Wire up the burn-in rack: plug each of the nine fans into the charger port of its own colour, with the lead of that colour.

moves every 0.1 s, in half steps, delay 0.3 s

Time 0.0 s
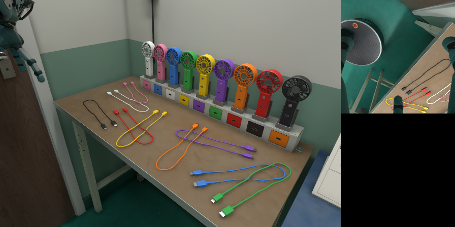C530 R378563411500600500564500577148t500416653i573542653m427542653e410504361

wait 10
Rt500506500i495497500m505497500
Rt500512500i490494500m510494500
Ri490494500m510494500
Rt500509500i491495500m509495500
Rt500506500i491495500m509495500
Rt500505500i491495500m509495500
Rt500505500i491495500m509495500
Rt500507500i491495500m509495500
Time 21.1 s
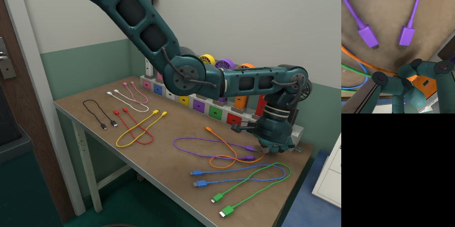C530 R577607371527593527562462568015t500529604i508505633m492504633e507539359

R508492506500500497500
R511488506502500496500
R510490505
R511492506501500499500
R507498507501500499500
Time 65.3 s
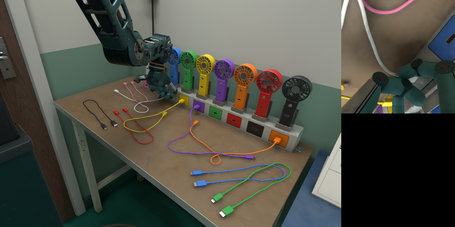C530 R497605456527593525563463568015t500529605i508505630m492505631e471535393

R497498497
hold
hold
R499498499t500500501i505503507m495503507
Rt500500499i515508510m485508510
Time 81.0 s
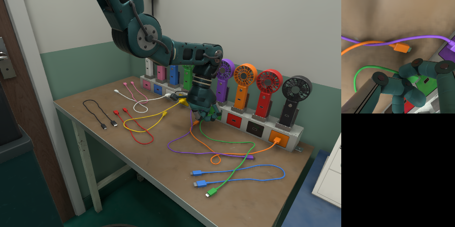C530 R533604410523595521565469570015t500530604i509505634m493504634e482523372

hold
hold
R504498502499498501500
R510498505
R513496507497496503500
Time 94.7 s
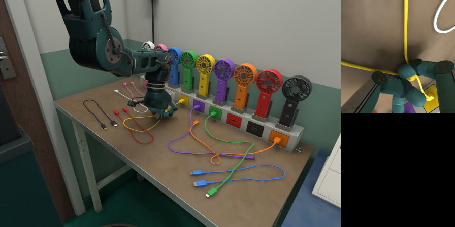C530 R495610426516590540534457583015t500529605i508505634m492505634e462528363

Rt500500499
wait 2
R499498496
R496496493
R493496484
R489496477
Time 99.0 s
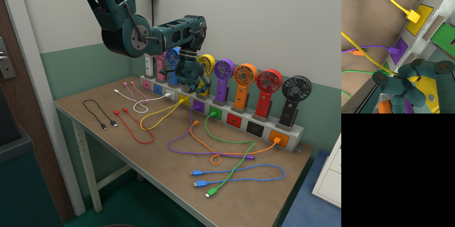C530 R526586430530591529563458566015t500529605i508505633m492505633e476523375

R514492515500500500500
R518492519
R522494523t500500501
R523494525t500500502
R521494522
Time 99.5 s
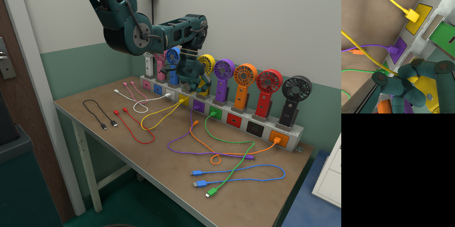C530 R526585430529592528563460566015t500529604i508505632m492505633e477523376

R514494515
R507496507
R506496506t500500499
hold
hold
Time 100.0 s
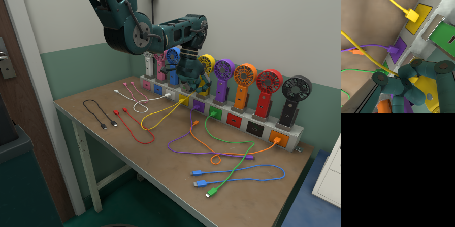C530 R526585430530591528563459566015t500529606i508505632m492505632e478523377

R503500503
R499504499
R493504493
R489502488t500500501
R488500487
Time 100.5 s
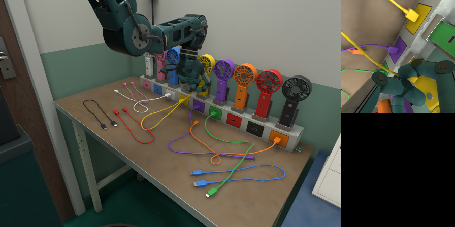C530 R526585430530591529563458566016t500529605i508505632m492505632e477523376

R488500487
R492500491
Rt500500499
Rt500500498
hold
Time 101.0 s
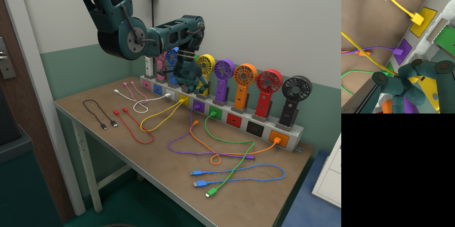C530 R524585427530591529563458566015t500529606i508505632m492505632e474524373

hold
hold
R503502503500500503500
R507506507500500506500
R510504510
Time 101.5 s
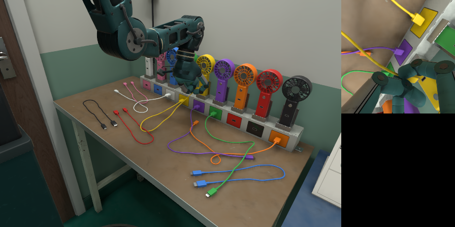C530 R523585427530591528563459566016t500529604i508505632m492505632e474525372

R510502510
R507500507
R504500504
R504498504
R504498504
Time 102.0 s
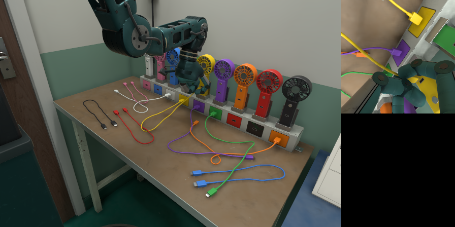C530 R525586429528592528564460566015t500529604i508505632m492505632e476523375

R504498504
R506496506
R510492510
R514488515
R517490517
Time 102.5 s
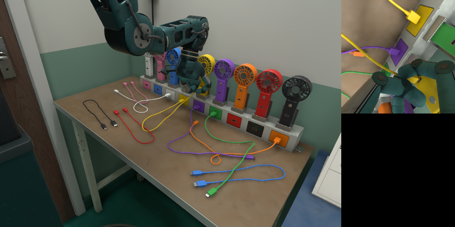C530 R526586430528592528564460566016t500529604i508505632m492505632e477523376

R521492522t500500502
hold
Rt500499500
R507500507
R500502500
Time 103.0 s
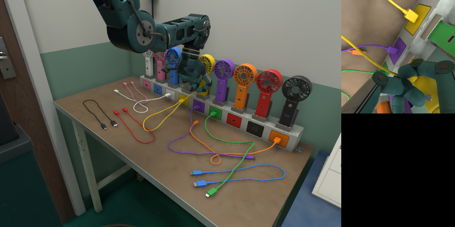C530 R527585431527592527564461566016t500529605i508505632m492505632e479522378

R499502499t500500499
R499502499
R499500499
hold
Rt500501503i504502506m496502506
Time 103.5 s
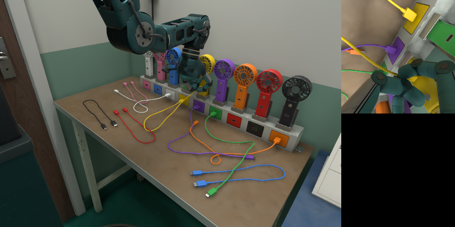C530 R527585431528592528564460566015t500529604i508505632m492505632e478522377

Ri515509510m485509510
hold
Rt500500498i516509508m484509508
Ri503502505m497502505
Ri494496503m506496503
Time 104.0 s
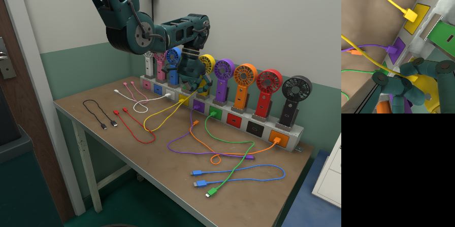C530 R527585431528592528564460566026t500530607i514508639m485509639e478522377

Ri492495503m508495503
Ri492496502m508495502
Rt500500501i497498503m504498503
Rt500500502i500500504m501500504
Ri502501504m498501504
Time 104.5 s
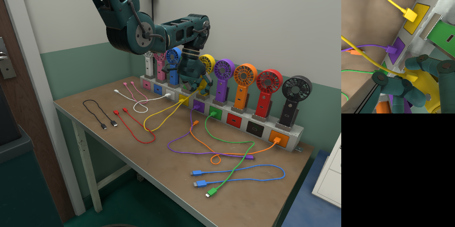C530 R527585431528592528564460566030t500530604i518510646m482510646e478522377

Ri503502503m497502503
Ri502501502m498501502
R500498500t500489512i514508500m486508500
R497482497503500497500t500463528i513507490m487507490
R494466494507500493500t500456528i508504485m492504485
R482460484513498488500i501501487
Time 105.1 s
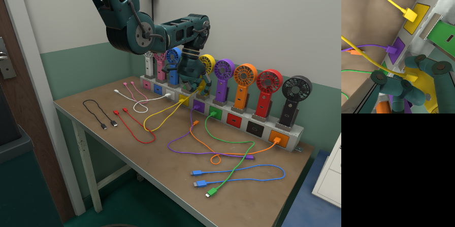C530 R527585431528592528564460566032t500529607i519511652m481511652e478522377

R465462472517496483500i495497493m505497493
R442466462519488482500t500486501i492495497m508496497
R420472460516476485500t500490500i491495499m509495499
R405490469509462492500t500497500i490494499m510494499
R399510483500450500500t500505500i496498500m504497500
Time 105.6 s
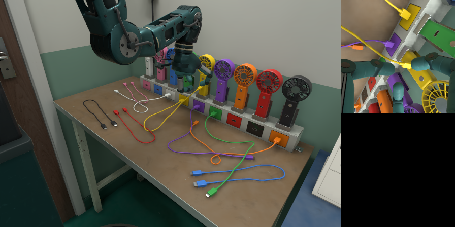C530 R522576427536585538558448563033t500485637i525515637m474515637e471526369

R398524494496444504500t500504500i496498500m504497500
R400528499493440504500t500504500i498499500
R398528500490440504500t500500499i498499499m502499499
R398528500489440503500t500505497i492495495m508495495
R398528500490442501500t500500499i499499499m501499499
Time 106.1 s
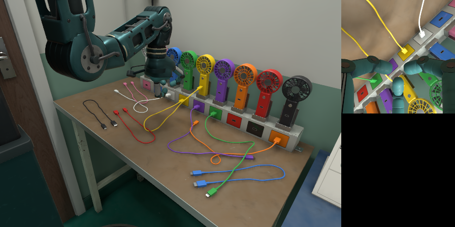C530 R497577422520583553528444578020t500481636i516509636m484509637e456529351

R398528500490442501500t500504498i495497497m506497497
R400532502490442501500t500499502i503502503m497502503
R405538502492444500500t500500502
R426540501493456498500
R452536502496472498500m498501501
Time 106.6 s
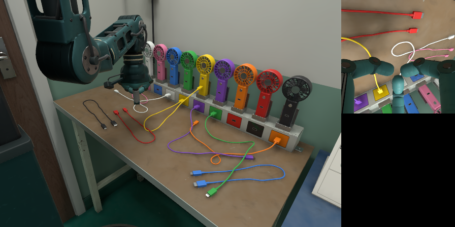C530 R469584422492588547483452586010t500485634i511506634m489506634e454529346

R472530502497484500500
R483522500499490501500
R492512500
hold
R500500500500500500500
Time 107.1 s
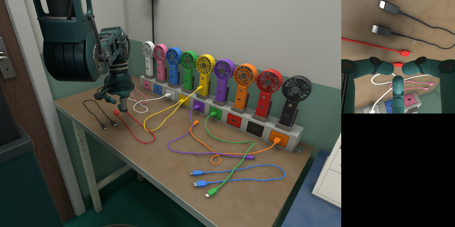C530 R454594422480590538458457580015t500484637i514508636m486508637e456529347

hold
Rt500503507
Rt500509507
Rt500516498
Rt500524484
Rt500523482
Rt500521481
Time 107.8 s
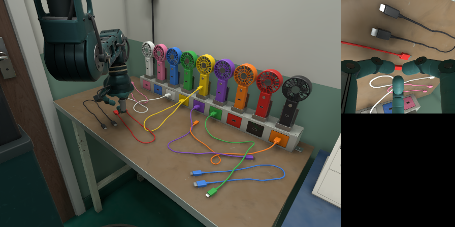C530 R453595421479590538457457579014t500486642i514508636m486508637e456529348

Rt500518482
Rt500516482
hold
hold
R498508504
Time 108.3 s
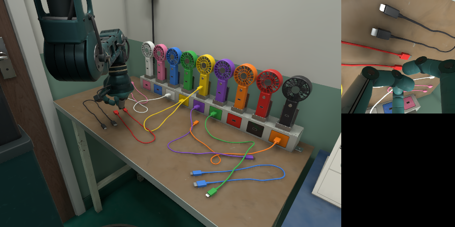C530 R453595421479590538457457579018t500519619i514508637m486508637e456529348

R497516508500498500500
R495526513500496500500
R495532515500494500500
R495540518500494500500t500500498
R494542520500496500500t500499498
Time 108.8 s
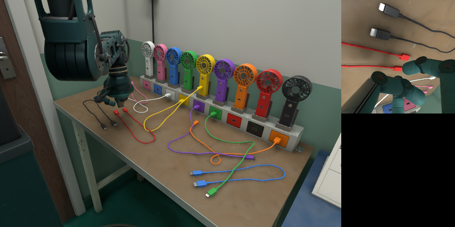C530 R453596422479590538457457579025t500530607i514508637m486508637e456529349

R494536514500498500500
R494528508500498500500
R497522503
R499518501t500500501
R498512504t500501501
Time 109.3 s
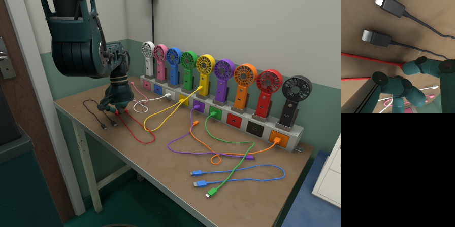C530 R451606427477590537453457577025t500529605i514508637m486508637e456529355

R497506508t500501502
R497502508
R497500506
Rt500500498
Rt500499498
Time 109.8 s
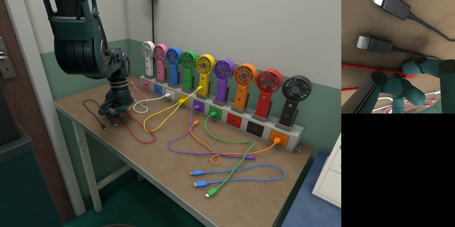C530 R451610428477590537453456577025t500529606i514508637m486508637e456529358

hold
R500500500
Ri492495502m508495502
Rt500500501i490494498m510494498
Ri486492488m514492488
Ri490494489m510494489
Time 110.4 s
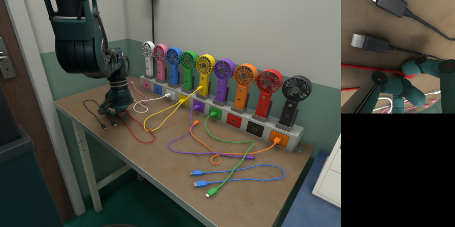C530 R450610429477590537453457577024t500529605i514508637m486508637e456529358

Rt500501501
Ri492496494m508495494
Rt500500499
Rt500499498
hold
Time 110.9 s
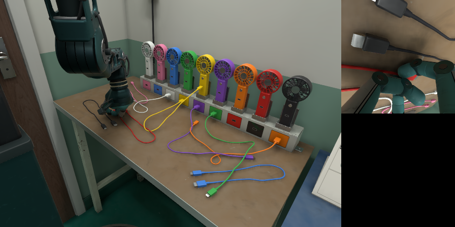C530 R450610429477590537453457577015t500530607i508505634m492505634e456529358

hold
R500496500
R500492500
R500484497
R502474496500502500500
R507458493500504500500
R516444485500510500500
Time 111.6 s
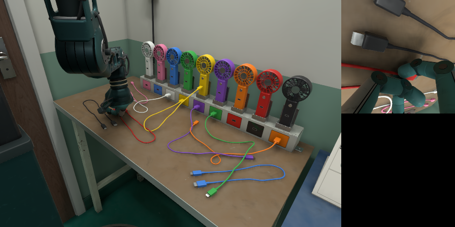C530 R450608428477590537453457577015t500529604i508505634m492505634e456529358

R536446463499522499500
R555456439499532499500
R570470428499540499500
R577480430499542499500
R584490440499542499500
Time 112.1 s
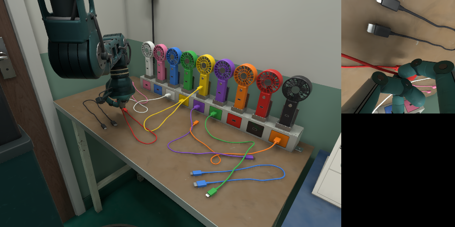C530 R456597423482590539462457582015t500529605i508505634m492505634e456529351

R589496449497542500500
R595500454496542498500
R596502459497542497500
R599502462497540497500
R600502460497540497500
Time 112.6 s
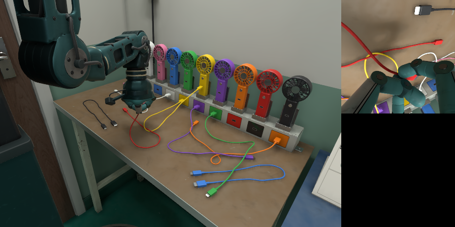C530 R478593407497591541495458591015t500529604i508505634m492505634e451528339

R600502460496542498500
R600502463497542500500
R603504472497540500500
R602508477496536498500
R604512484496534498500
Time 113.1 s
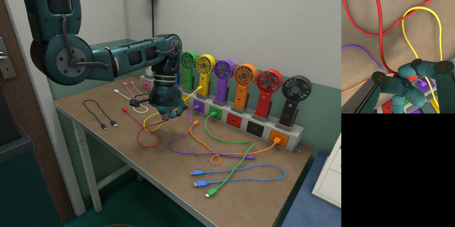C530 R504594396513592538528460587015t500529605i508505634m492505634e450529346

R604516490499534499500
R602524500499532499500
R595532507497528500500
R576534516497518500500
R553534521500510500500
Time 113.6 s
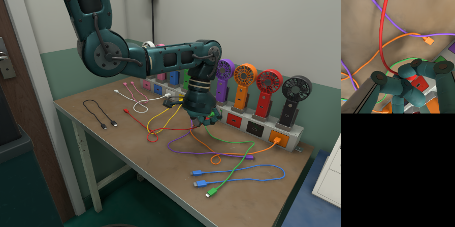C530 R531597392524592530554461575015t500529604i508505634m492505634e466528357

R532528522
R519520517
R510512513
R505508509
R504504504
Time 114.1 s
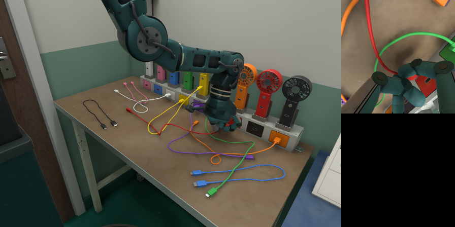C530 R547605396527593527563462568015t500529605i508505634m492505634e485523366

hold
hold
hold
hold
hold
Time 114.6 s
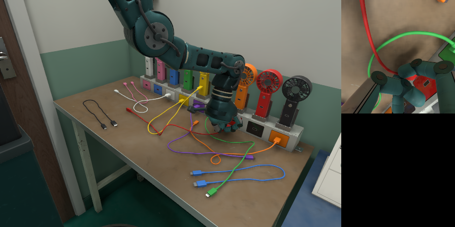C530 R548607398527592527563462568015t500529604i508505634m492505634e489521368

hold
hold
hold
hold
hold
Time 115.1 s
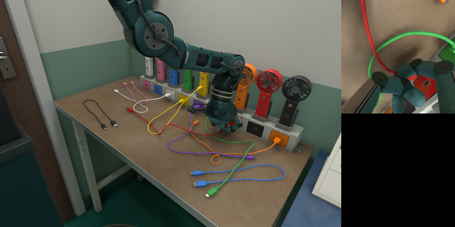C530 R548607398527592527563462568015t500529605i508505634m492505634e489521368

R501498501
R506494503
R508492506501502499500
R508490506503502497500
R507492504
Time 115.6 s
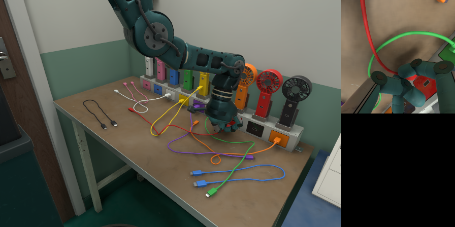C530 R548606398527592527563462568015t500529604i508505634m492505634e489521368

R506492503501500499500
R507496504
R508498506
R507500507
R506500506
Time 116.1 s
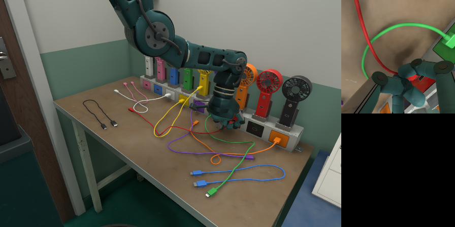C530 R550604399529592528563460567015t500529605i508505634m492505634e489521368

R504500504
R504500504
R504500504
R506500506
R510498510
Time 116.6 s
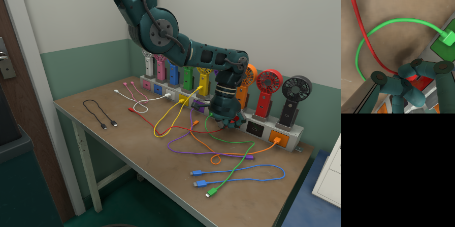C530 R552604401529592528563460567015t500529604i508505634m492505634e491520369

R514498515
R518498519500500497500
R522498523t500500499
R522496520
R519494517t500501500
